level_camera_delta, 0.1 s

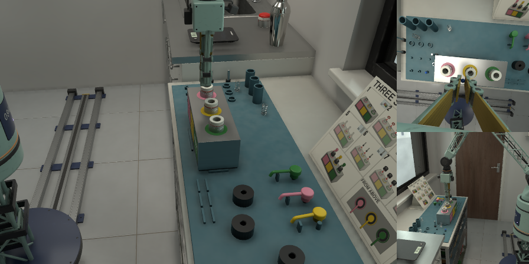R 23 495 978, 0 100 2, 7 2 -100, 12. Base. Camera 716, 0 58 81, 100 0 0

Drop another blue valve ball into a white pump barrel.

R513495447498504500488 B500500500
